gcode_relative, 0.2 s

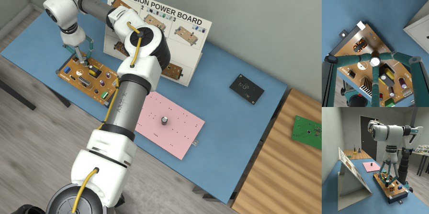R 609 -364 80, 0 1 -100, -72 -70 -1, 19, tips 0 -16 198, 14 7 199, -14 9 199. Base. Camera -9 -338 983, 28 -20 -94, -52 -86 3

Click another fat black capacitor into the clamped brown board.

G91 G1 X0.0 Y0.0 Z0.0 A0.0 B0.0 C0.0 S4.7
